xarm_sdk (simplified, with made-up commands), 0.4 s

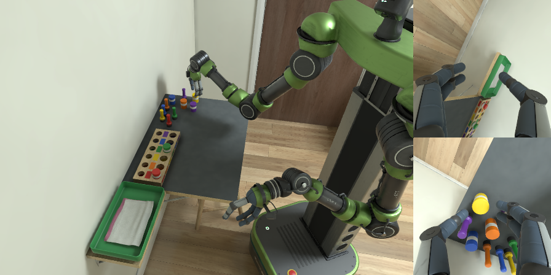R 369 -742 75, 0 0 -100, -11 99 0, 49, tips 0 -34 145, 12 32 146, -12 33 147. L 499 109 162, 71 0 -71, 71 0 71, 60, tips 0 39 145, 12 -38 146, -12 -38 147. Base. Camera 764 595 1045, -24 -69 -69, -95 33 0
right.set_servo_cartesian([369.3, -741.9, 74.6, 179.9, -0.1, -173.7])
right.set_gripper_position(333)
right.move_thumb(0.0, -33.7, 145.0)
right.move_index(11.5, 32.5, 146.3)
right.move_middle(-11.5, 33.3, 146.7)
left.set_servo_cartesian([499.3, 109.1, 162.0, 134.9, -0.1, 90.2])
left.set_gripper_position(403)
left.move_thumb(0.0, 39.2, 145.4)
left.move_index(11.5, -37.6, 146.4)
left.move_middle(-11.5, -37.9, 146.7)
base.move(0.0, 0.0, 0.0)

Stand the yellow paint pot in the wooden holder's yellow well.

right.set_servo_cartesian([368.1, -743.7, 70.8, 180.1, -0.1, -173.8])
right.set_gripper_position(335)
right.move_thumb(0.0, -33.9, 145.0)
right.move_index(11.5, 33.0, 146.2)
right.move_middle(-11.5, 33.9, 146.7)
left.set_servo_cartesian([499.3, 109.3, 162.0, 134.9, -0.1, 90.2])
left.set_gripper_position(404)
left.move_thumb(0.0, 39.4, 145.4)
left.move_index(11.5, -38.0, 146.4)
left.move_middle(-11.5, -38.2, 146.7)
